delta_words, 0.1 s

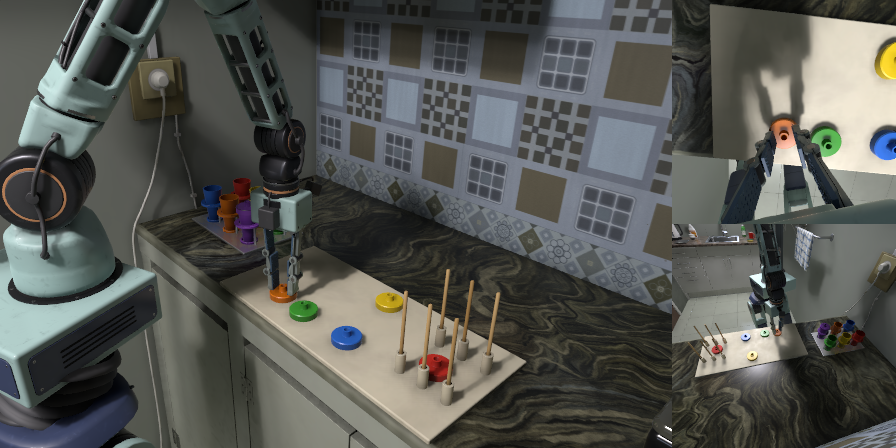R -92 516 866, -1 100 0, 89 1 -45, 30. Base. Camera 560, 1 42 91, 100 -2 0

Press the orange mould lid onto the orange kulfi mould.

R right 0 close 20 B500500500
